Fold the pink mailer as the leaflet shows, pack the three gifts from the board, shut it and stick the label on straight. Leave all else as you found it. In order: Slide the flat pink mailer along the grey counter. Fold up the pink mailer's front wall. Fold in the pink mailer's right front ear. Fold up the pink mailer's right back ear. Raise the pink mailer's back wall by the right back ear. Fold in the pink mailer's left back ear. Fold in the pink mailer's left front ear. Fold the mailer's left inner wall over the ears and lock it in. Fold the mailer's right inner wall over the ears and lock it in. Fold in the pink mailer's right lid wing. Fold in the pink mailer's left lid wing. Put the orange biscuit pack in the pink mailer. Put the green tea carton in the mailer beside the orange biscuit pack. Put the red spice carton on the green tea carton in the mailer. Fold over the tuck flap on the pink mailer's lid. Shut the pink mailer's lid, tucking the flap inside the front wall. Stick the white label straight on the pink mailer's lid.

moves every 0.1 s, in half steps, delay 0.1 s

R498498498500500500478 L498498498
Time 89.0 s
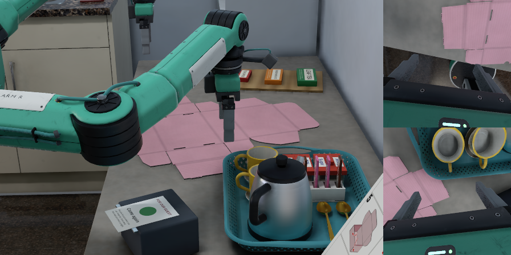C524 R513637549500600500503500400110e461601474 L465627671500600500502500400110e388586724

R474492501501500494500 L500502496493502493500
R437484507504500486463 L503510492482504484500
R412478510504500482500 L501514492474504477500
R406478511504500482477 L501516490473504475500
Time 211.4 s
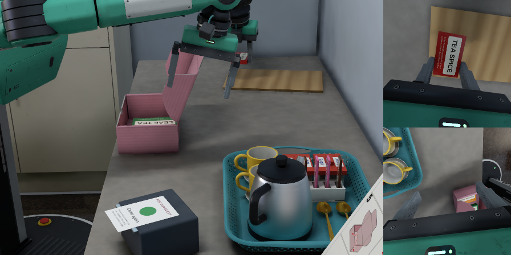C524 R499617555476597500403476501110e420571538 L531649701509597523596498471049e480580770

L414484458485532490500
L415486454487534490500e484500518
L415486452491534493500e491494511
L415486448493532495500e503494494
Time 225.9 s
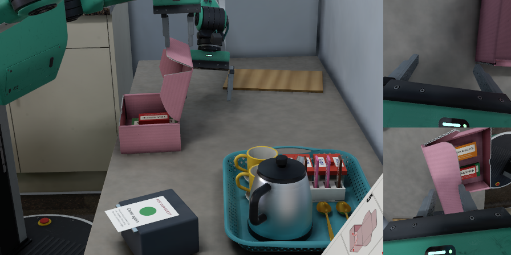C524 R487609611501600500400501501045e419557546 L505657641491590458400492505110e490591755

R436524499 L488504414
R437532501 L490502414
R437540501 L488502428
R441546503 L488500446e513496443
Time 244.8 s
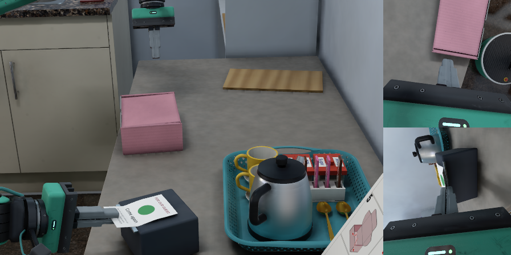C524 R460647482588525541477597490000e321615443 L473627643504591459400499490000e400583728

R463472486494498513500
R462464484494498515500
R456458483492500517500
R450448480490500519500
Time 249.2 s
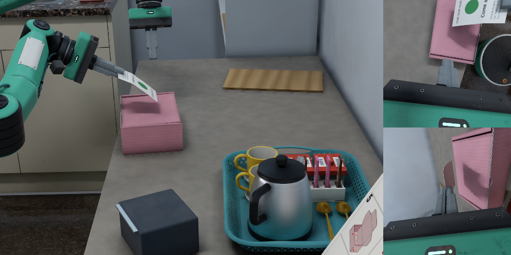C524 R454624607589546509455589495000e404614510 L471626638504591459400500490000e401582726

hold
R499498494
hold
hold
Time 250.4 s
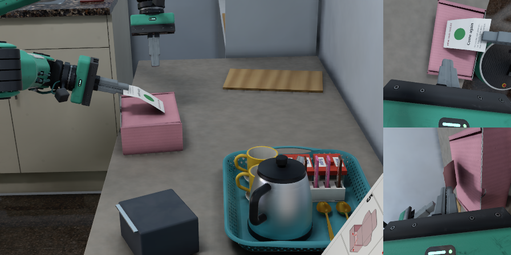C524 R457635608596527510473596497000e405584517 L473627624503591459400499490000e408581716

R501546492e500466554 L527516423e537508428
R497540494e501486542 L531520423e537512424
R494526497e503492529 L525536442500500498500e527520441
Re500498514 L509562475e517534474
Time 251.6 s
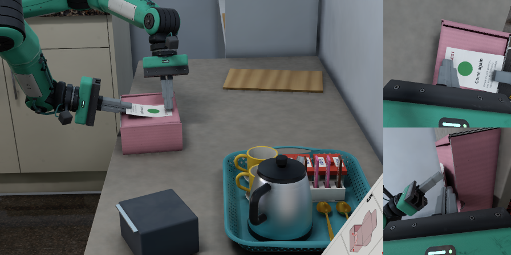C524 R458646606597524509476597497000e405570532 L481649605504591459400500490000e418590699

R476484497
R454488497500500502500
R448498494501500506500
R459512491501500512500
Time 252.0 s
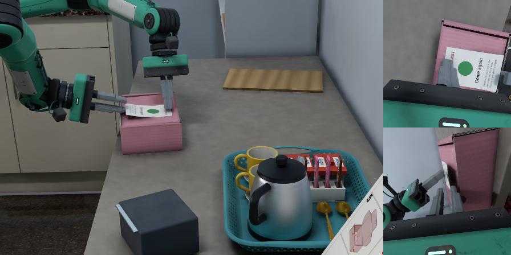C524 R453644606596525509476597497014e404568531 L480649605504591459400500490000e418590699

R475530489498500516500e499502494
R491548487498500518500
R503548490498500514500
R513534495
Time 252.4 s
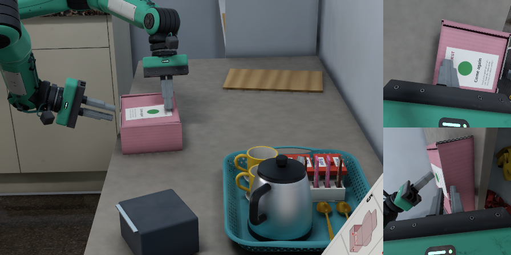C524 R447650604593535509465594496014e404569529 L480649605504591459400500490000e418591699

R510516499
R504504500
hold
hold
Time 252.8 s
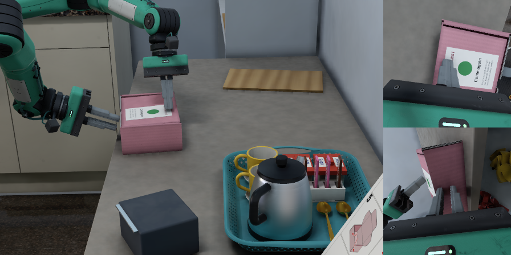C524 R449655603592537509463593496014e405573529 L481649605504591459400500490000e418591699

L484508500
L468508498
L458508497
L452508496e494494513
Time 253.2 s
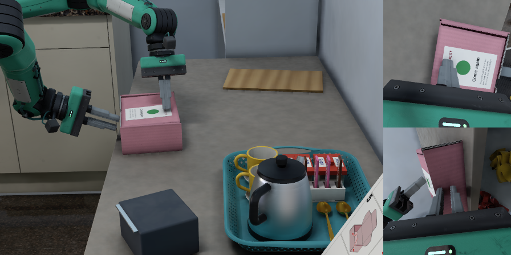C524 R449655603592537509463593496014e405573529 L478649605505591459401501490000e417590701

L452506495
L452506495
L452506495
L454506495
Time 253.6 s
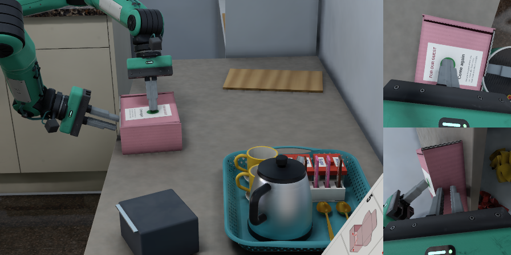C524 R449655603592537509463593496014e405573529 L470649605505591459401501490000e415588705

L455506493
L453508493e498494504
L451508492
R494498497 L455504493
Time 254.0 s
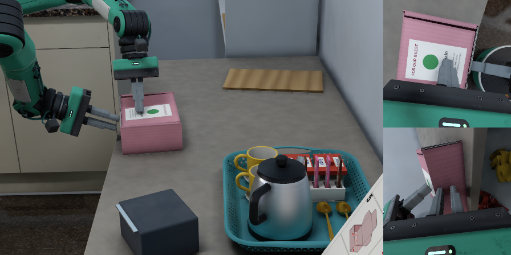C524 R449655603592538509463593496014e405573529 L461649604505591459401501490000e413587708

R468488496 L466484494
R440476495500502500507e496482502 L480460496500502502508
R443466487500500504500e489470491 L485444506
R460458477499500508524e481460470 L484444520500500500520
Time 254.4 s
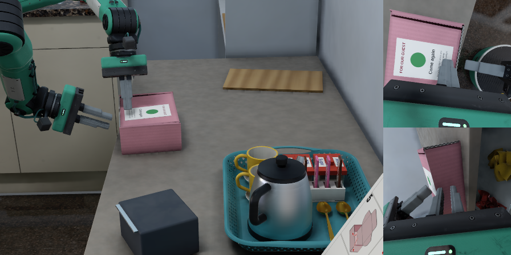C524 R443653603592538509462593496015e404571529 L455646603504591459400500491001e412584710

R476450461498500514500e468448442 L480446536
R484444446498500520521e455436420 L474450549500500502519
R487442438497500524500e442432409 L471454563
R491444441499500524500e437440414 L467458573502500500520
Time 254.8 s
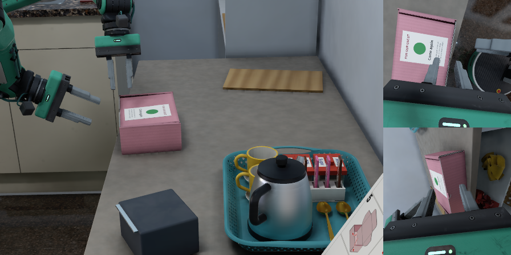C524 R437643595588547508453588495059e398559518 L451634611504591459400500490040e407580718

R494466463500500516500 L465462576
R497488488 L468468571
L481484546
hold
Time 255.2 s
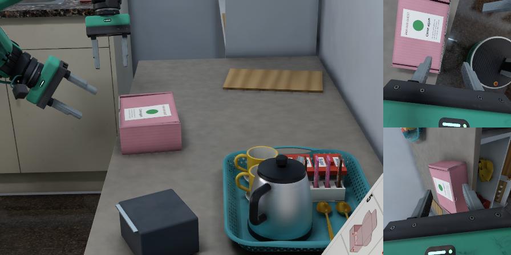C524 R435635587581557509443582495060e389550506 L444626627504591459400500490060e396579732

hold
hold
hold
hold
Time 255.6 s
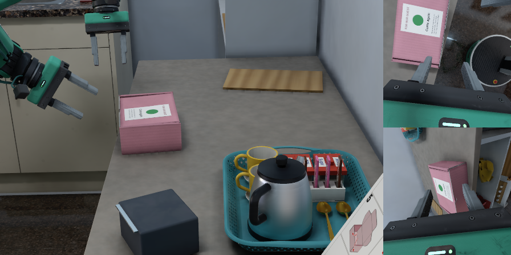C524 R436635587582557508443582495060e389550506 L444626629504591460400500490060e395579733

L498498500
hold
hold
hold
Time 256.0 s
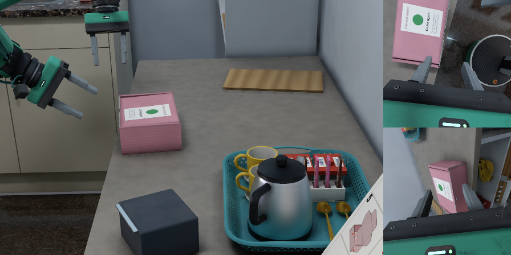C524 R436635587582557508443582495060e389550506 L443626629504591460400500490060e395579733

hold
hold
hold
hold
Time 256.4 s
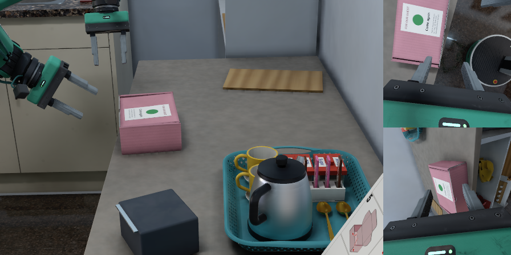C524 R436635587582557508443582495060e389550506 L443626629504591460400500490060e395579733

hold
hold
hold
hold
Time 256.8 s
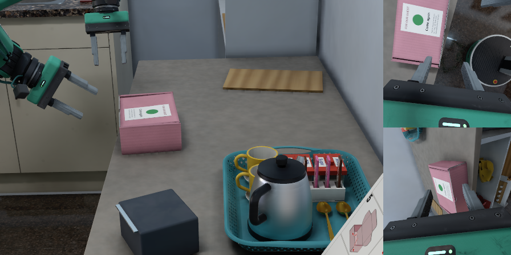C524 R436635587582557508443582495060e389550506 L443626629504591460400500490060e395579733

done
